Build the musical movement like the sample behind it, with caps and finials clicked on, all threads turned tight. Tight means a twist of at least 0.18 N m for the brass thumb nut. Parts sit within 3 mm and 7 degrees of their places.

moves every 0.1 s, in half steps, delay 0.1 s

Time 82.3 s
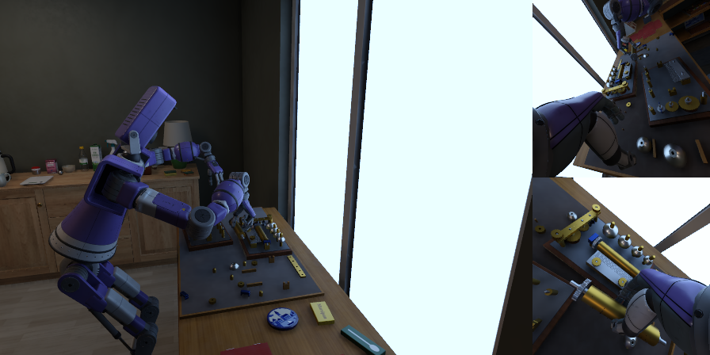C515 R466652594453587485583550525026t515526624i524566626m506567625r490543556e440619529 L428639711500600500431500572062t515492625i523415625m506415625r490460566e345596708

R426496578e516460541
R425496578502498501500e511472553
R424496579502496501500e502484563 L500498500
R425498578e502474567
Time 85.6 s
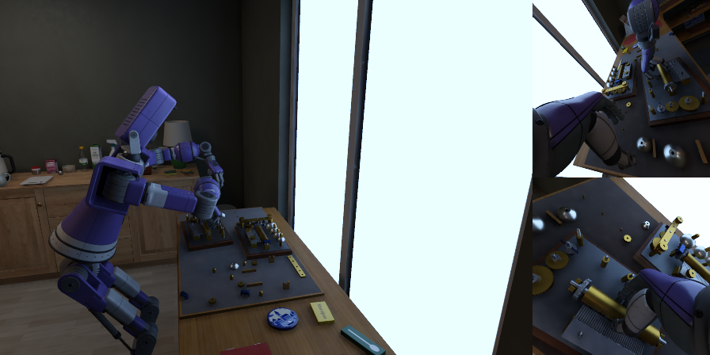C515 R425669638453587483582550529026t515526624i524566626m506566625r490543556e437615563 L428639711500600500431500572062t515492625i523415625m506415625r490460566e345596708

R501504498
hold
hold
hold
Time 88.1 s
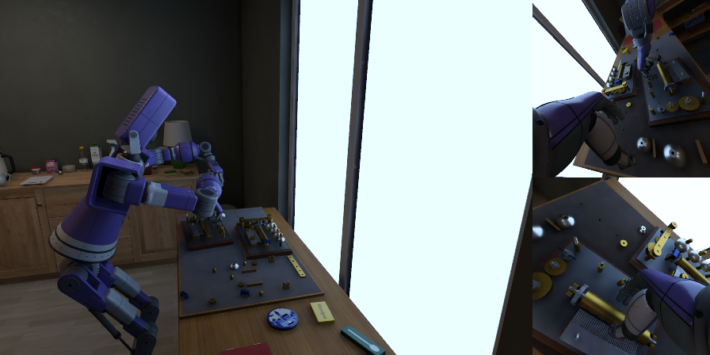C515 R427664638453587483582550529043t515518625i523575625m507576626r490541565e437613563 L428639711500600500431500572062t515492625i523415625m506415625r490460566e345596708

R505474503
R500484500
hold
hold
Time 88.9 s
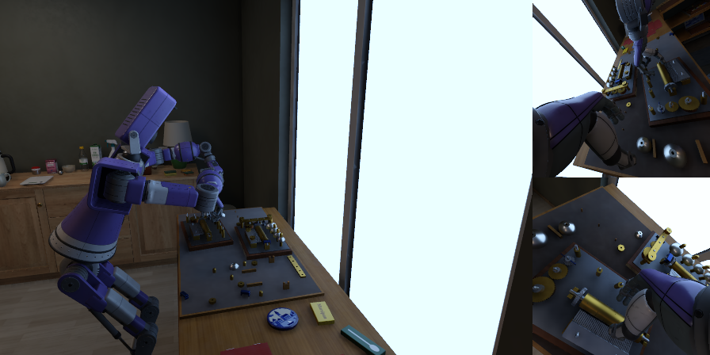C515 R428659639453587483582550529043t515518625i523575625m507576626r490541565e439608564 L428639711500600500431500572062t515492625i523415625m506415625r490460566e345596708

Re510428502
Re505426509
Re499424511
Re494424513
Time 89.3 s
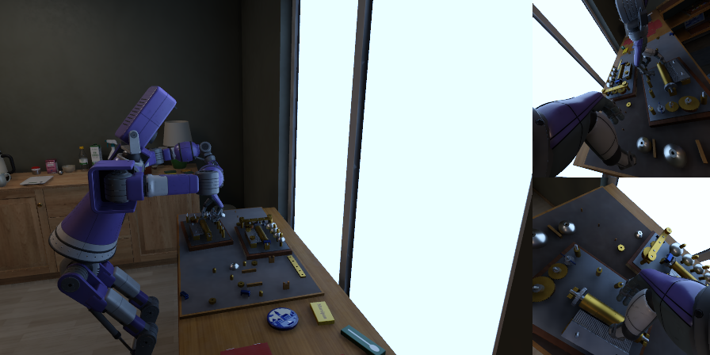C515 R428659639453587483582550529043t515518625i523575625m507576626r490541565e441592565 L428639711500600500431500572062t515492625i523415625m506415625r490460566e345596708

Re491440514
hold
hold
hold
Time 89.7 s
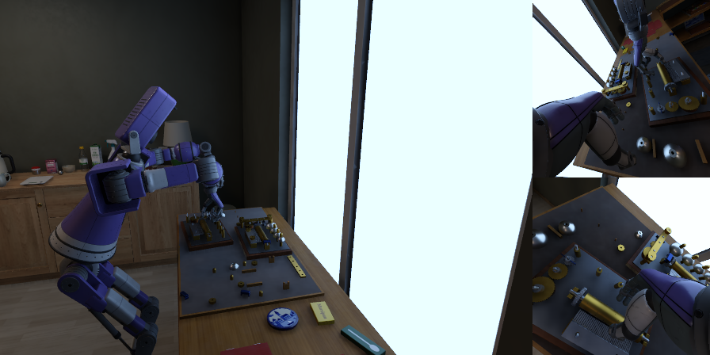C515 R428659639453587483582550529043t515518625i523575625m507576626r490541565e440581568 L428639711500600500431500572062t515492625i523415625m506415625r490460566e345597708

hold
R505496489500498500500 L503508499
R509490476501494498500t500504500i500497500m500497500 L505520498
R516484457502488496500t500506500i500495500m500494500 L509536495498500499500
R524482438503484495500i500495500 L512550492
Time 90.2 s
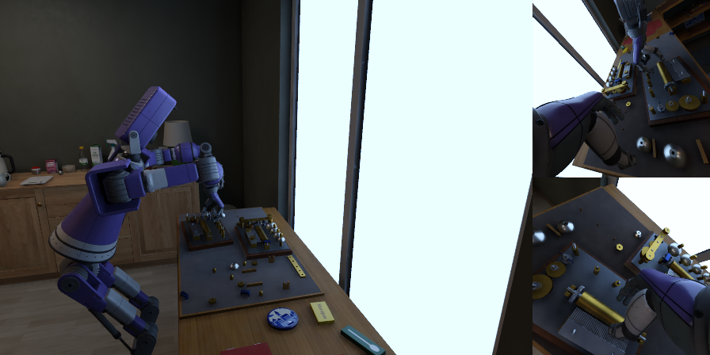C515 R429658636454587482581549531042t515518625i523575625m507575626r490541565e441580565 L428641711500600500431500572062t515492625i523415625m506415625r490460566e346597708

R531482419504478491500t500505500i500495500m500494500 L518566489499500497500
R534482408504474491500t500505500i500495500m500494500 L523578489499500497500
R533482409505470494500i500495500m500494500 L520582490499502497500
R530486417505464494500t500505500i500495500m500494500e503484402 L520582490e522532490
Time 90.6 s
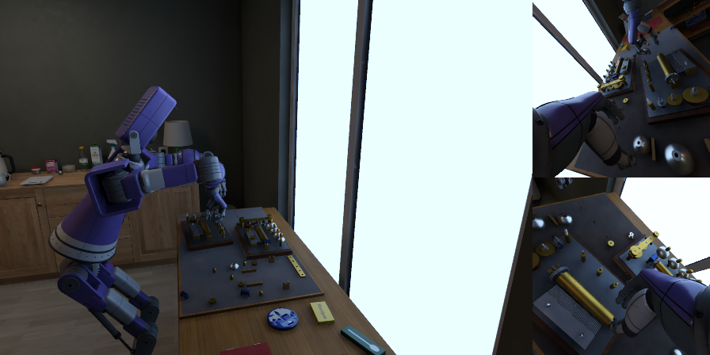C515 R436654620462590479578543545028t515525625i523568625m506567626r490541565e445575547 L432654709501600499431502572062t515492625i523415625m506415625r490460566e348602707

R521490435505458494500t500505500i500495500m500494500e498486422 L517568492499500497500e519524491
R516492450504452495500t500505500i500495500m500494500 L511552494
R516494457502450496500t500505500i500495500m500494500 L506538496
R515494458501456498500t500505500i500495500m500494500 L503522497
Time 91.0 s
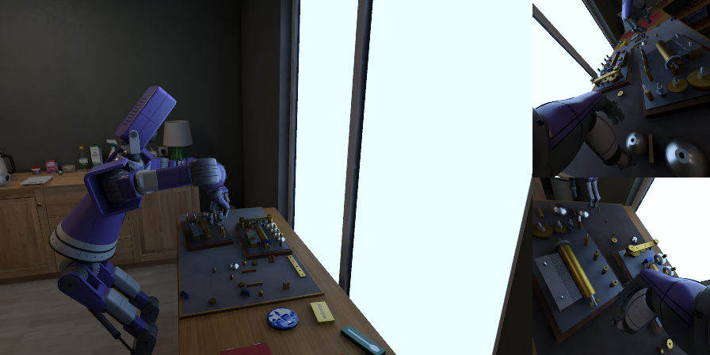C515 R441651604475593473562537569015t515531625i523562626m506560626r490541565e445573529 L436669707503600498432504573062t515492625i523415625m506415625r490460566e353609705

R515494454503476497500t500505500i500494500m500494500 L502510501
R518492447505494498500t499505500i500494500m500494500
R522492444505510498500t499506500i500494500e483496437
R522492442503518497500t500506500i500495500e478494442
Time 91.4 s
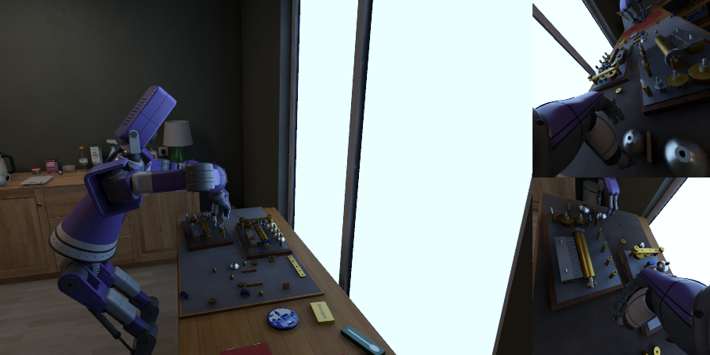C515 R445650594482594471548534581003t515536625i524556626m507553626r490541565e442574516 L436673707503600498432503573062t515492625i523415625m506415625r490460566e354610704

R524490438504516495500t500502499i500498499m500499499e473498430
R525490432506506496500t501507497i499495498m499496497e466506425
R529488419506494496500t501513495i498493497m499494496r500500498e454508413
R535486406507484494500t502521491i497490496m499490494r500500497e443516408
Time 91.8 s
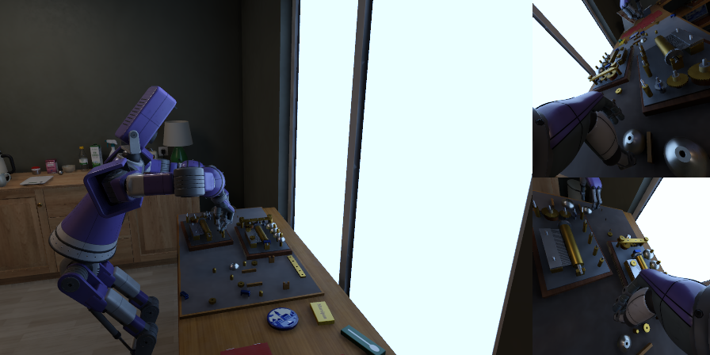C515 R450648580483596477556529577000t515541624i524551625m506550625r490541565e436574501 L436672707503600498432503573062t515492625i523415625m506415625r490460566e354610704

R535486404509476495500t501513496i499494498m500494498e435520411
R536486402509474495500t501503500i500498500m500498500r500500497e433520421
R536484398509474495500t500502500i500499500m499499500r500500497e433520431
R536484398509472495500t500502499m499500499
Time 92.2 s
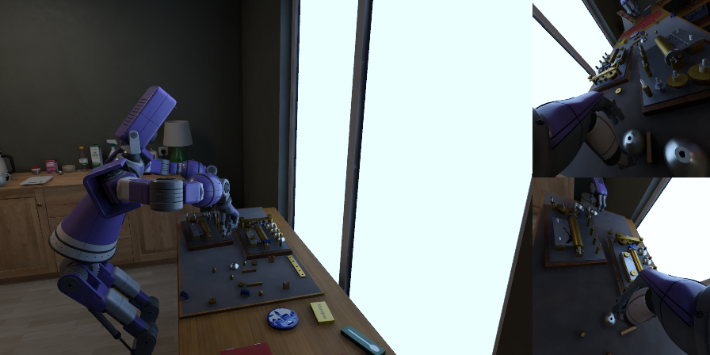C515 R458645560490598481545522587000t515543624i524550625m507550625r490541562e423578481 L436673707503600498432503573062t515492625i523415625m506415625r490460566e354610704

R538486399511470496500t500502498m499500499r500501499
R537488400511472496500m500499499r500500501
R538486399511472496500t501503499i500498499r500500501
R539484397508470497500t500504499m500498499
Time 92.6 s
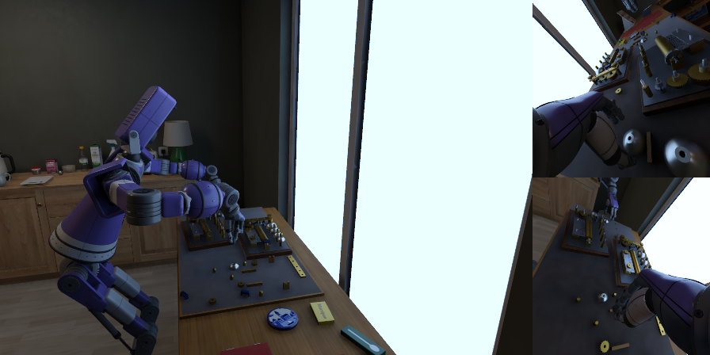C515 R467642538496599488527513596000t515542624i523551626m506550625r490541560e410583471 L436672707503600498432503573062t515492625i523415625m506415625r490460566e354610704

R537486400508472497500
R536486402510472498500t500504499
R535488410509474500500e519494511
R530490426506478501500e527490517
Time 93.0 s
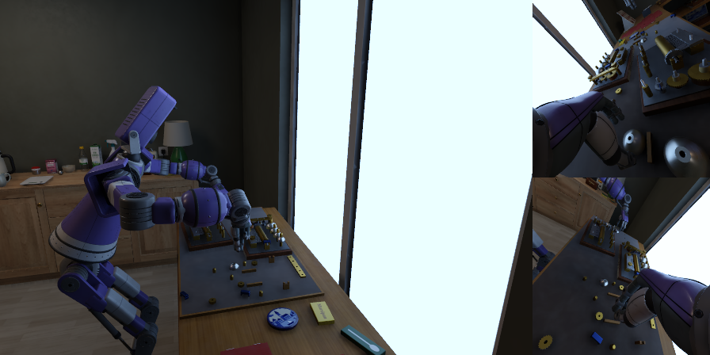C515 R475638516499600496506504600000t515542624i524550625m506550625r490541561e408585469 L436672707503600498432503573062t515492625i523415625m506415625r490460566e354610704

R522492446504484500500e521492516
R513496466502490501500 L500500500
R508498484
hold
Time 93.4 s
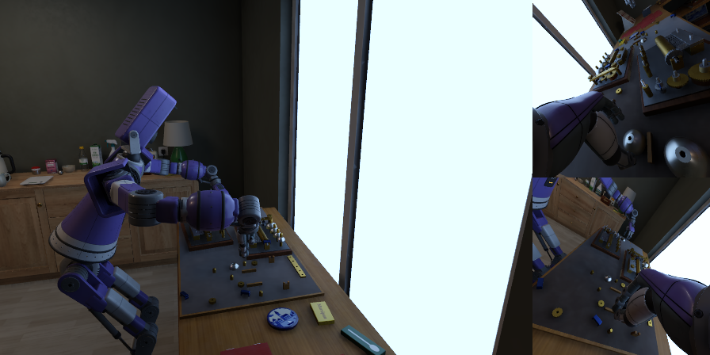C515 R480637503499600501494499600000t515542624i524551625m506550625r490541561e413583472 L436672707503600498432503573062t515492625i523415625m506415625r490460566e354610704

R500500500498500499500
hold
hold
hold
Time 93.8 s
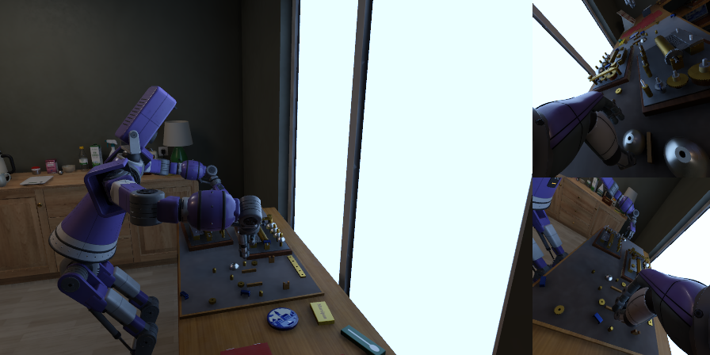C515 R480637503499600500493500600000t515542624i524551625m506550625r490541561e414583473 L436672707503600498432503573062t515492625i523415625m506415625r490460566e354610704

L500506500
L501514498
L499522497
L499528497
L501530498
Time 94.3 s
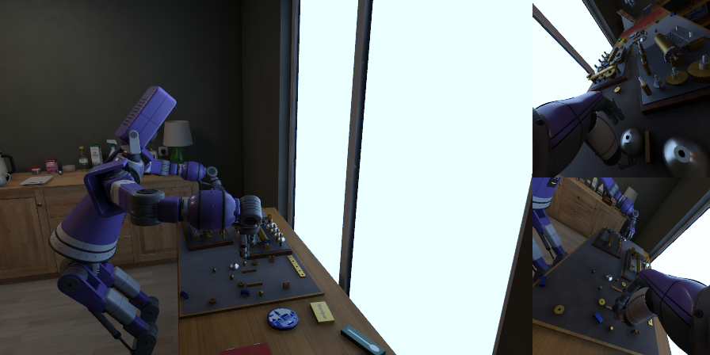C515 R480637503499600500493500600000t515542624i524551625m506550625r490541561e414583473 L436675707503600498432503573062t515492625i523415625m506415625r490460566e354611704

L501526498
L500518500
L500512500
hold
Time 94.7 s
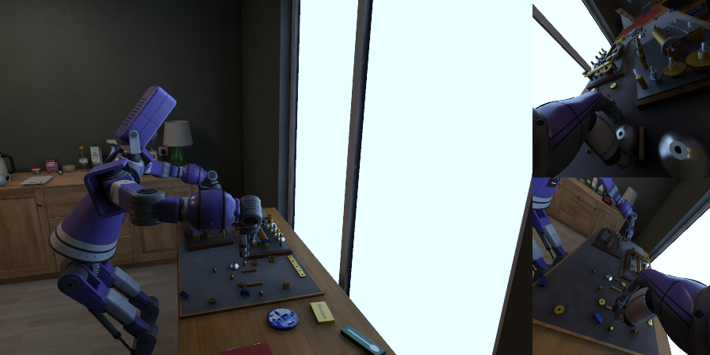C515 R480637503499600500493500600000t515542624i524551625m506550625r490541561e414583473 L436681707503600498432503573062t515492625i523415625m506415625r490460566e355614703

hold
hold
Lt499497500i500503500m500503500
Lt499495500i500505500m500505500
Li500505500
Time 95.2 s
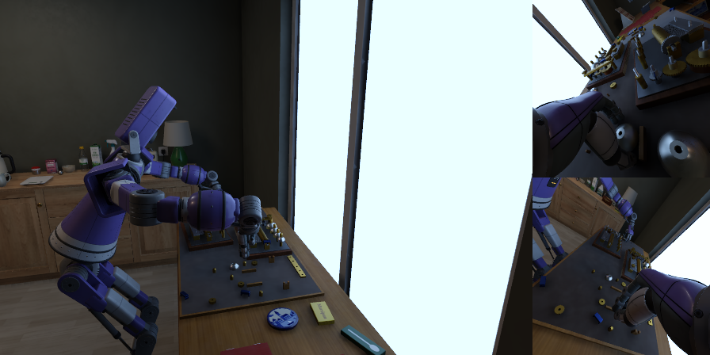C515 R480637503499600500493500600000t515542624i524551625m506550625r490541561e414583473 L436681707503600498432503573062t515492624i523415625m506415625r490460566e355614703

Lt500495500i500505500m500505500
Li500505500m500505500
Lt500495500i500505500m500505500
Lt499500500i500505500m500505500
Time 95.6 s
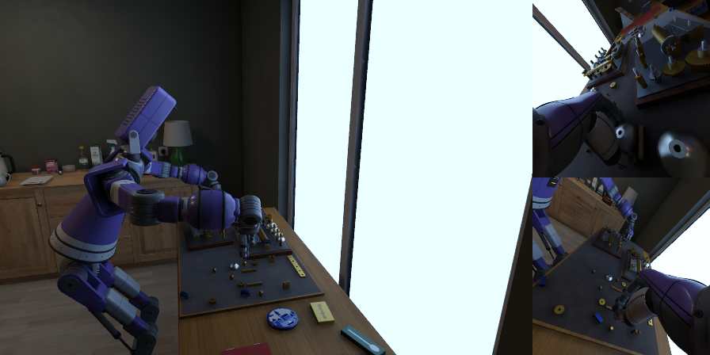C515 R480637503499600500493500600000t515542624i524551625m506550625r490541561e414583473 L436681707502600499431503573054t515491624i523422625m506422625r490460566e355614703

Li500505500m500505500
Li500505500m500504500
Li500505500m500505500
Lt500499500i500505500m500504500
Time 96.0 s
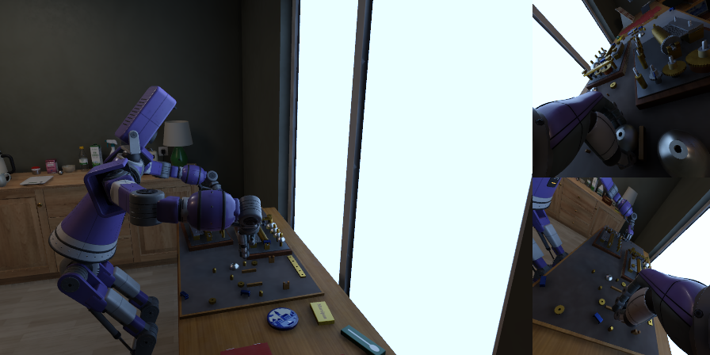C515 R480637503499600500493500600000t515542624i524551625m506550625r490541561e414583473 L436681707502600498431503573048t515491624i523428625m506428625r490460566e355614703

Li500505500m500504500
Li500505500m500505500
Li500499500
Lt500496500i500501500m501500500
Lt500490500i500503499m500501499r500500499
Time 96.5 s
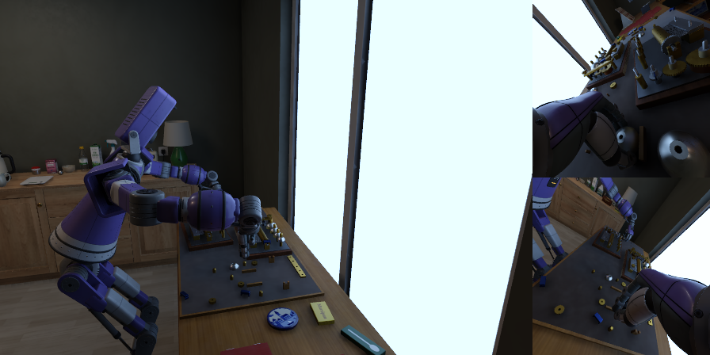C515 R480637503499600500493500600000t515542624i524551625m506550625r490541561e414583473 L436681707503600498432503573044t515492624i523433626m506433625r490460566e355614703

Lt500484499i500507498m500504498r500500497
Lt500482498i499508498m499507497
Lr500500497
Lt501482498i499508498m500507498r500500497
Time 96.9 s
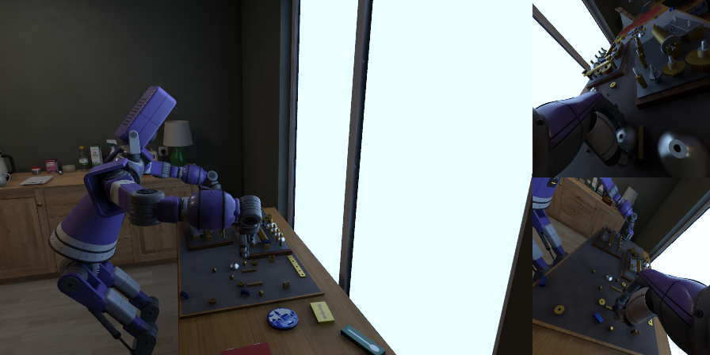C515 R480637503500600500493500600000t515542624i524551625m506550625r490541561e414583473 L436681707502600498431503573041t515490624i524433625m506433625r490460563e355614703

Li499509498
Lr500500497
hold
Lr500499497
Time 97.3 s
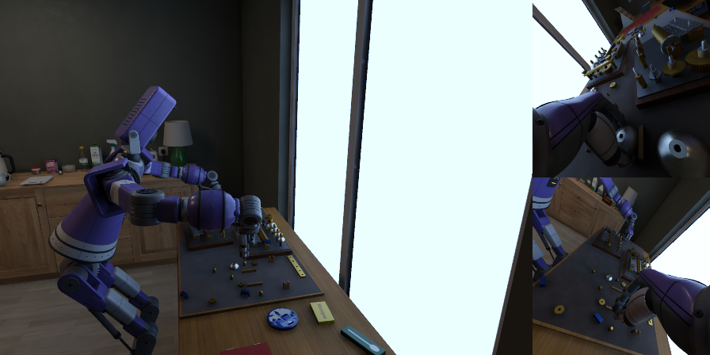C515 R480637503499600500493500600000t515542624i524551625m506550625r490541561e414583473 L436681707502600498431503573041t515489624i524433625m506434625r490460560e355614703

hold
L501502498
L501498498r500499498
L501490498
L501474498t502485499i499508498m500505498r500499499
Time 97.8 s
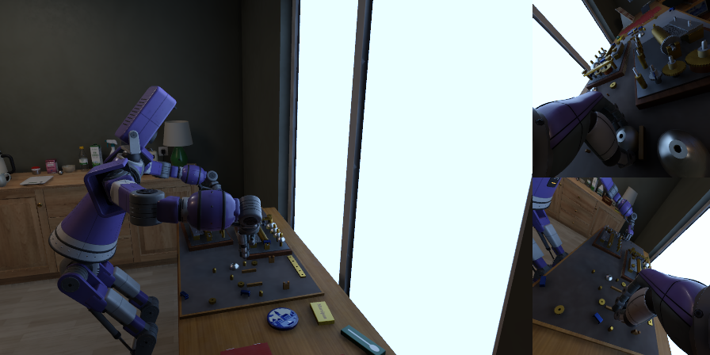C515 R480637503499600500493500600000t515542624i524551625m506550625r490541561e414583473 L436681707502600498432503573041t515489624i524433625m506433625r490459557e355614703

L501458494t502487499i499507498m500504499r500499500
L500440480498498499500r500499500
L502430463498496499500
L504430444500494500500
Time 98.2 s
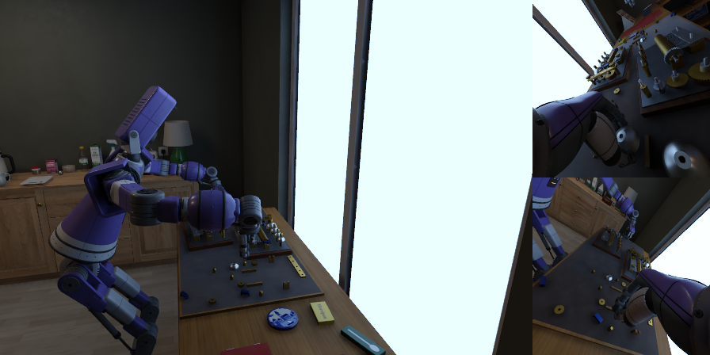C515 R480637503499600500493500600000t515542624i524551625m506550625r490541561e414583473 L437672705503600498431504572041t516489624i524433625m506433625r490457556e353610704

L504436429499494502500e480464510
L506446415499494502500t501485499i498508498m500506498
L507462409500492500500t501483499i498509498
L507478400498492499500t501483498m499507498
